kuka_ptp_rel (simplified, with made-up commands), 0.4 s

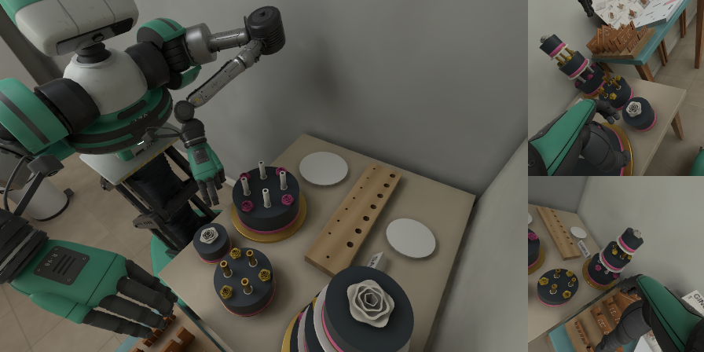R joints 57 60 -19 108 74 -90 6, 520 -294 314, 1 0 -100, 91 41 1, 96, tips 15 -12 123, 21 106 124, 4 106 125, -13 107 122, -28 104 102. L joints 110 35 -111 140 45 -67 90, 341 -16 148, -1 -4 -100, -88 48 -1, 57, tips 15 -11 124, 24 -83 125, 7 -82 125, -10 -40 66, -21 -39 59. Torso joints 222. Base. Camera 787 -271 678, -47 52 -71, 81 58 -11

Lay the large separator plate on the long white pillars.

R: PTP_REL {A1 0.15, A2 -0.14, A3 -0.15, A4 -0.08, A5 -0.12, A6 -0.07, A7 0.02}
L: PTP_REL {A1 -0.01, A2 0.14, A3 -0.05, A4 -0.02, A5 -0.02, A6 0.12, A7 -0.10}
L: GRIP(57.0)
SET_base({forward -12.1, left -19.4, turn_left 10.45})
